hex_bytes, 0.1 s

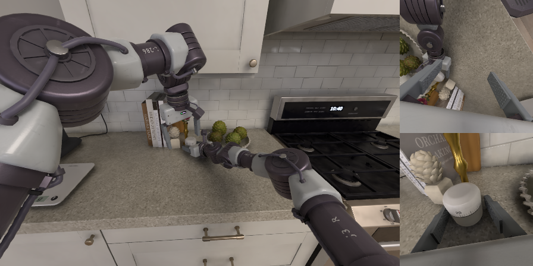R -51 422 711, -53 31 79, 83 -1 56, 75. L -57 248 468, 5 98 20, -82 15 -55, 104. Camera 1359, 0 44 90, 100 0 0

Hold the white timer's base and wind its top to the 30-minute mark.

800800800800800800478800800800800800800000
